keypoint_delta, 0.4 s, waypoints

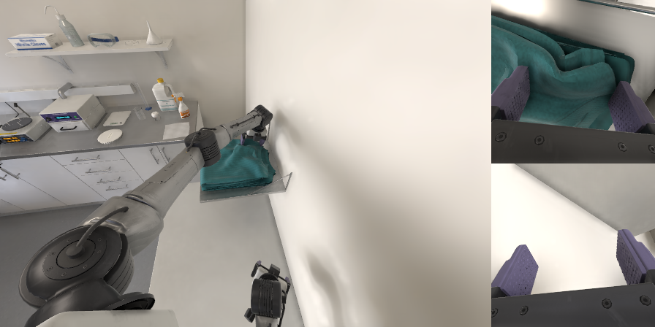R 91 697 86, 21 90 38, -88 0 48, 94. L 33 576 659, -23 97 9, 96 21 17, 94. Base. Head 54 49. Camera 988, 0 75 66, 100 0 0

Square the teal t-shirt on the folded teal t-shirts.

R500500500 L438419505555484488549531493
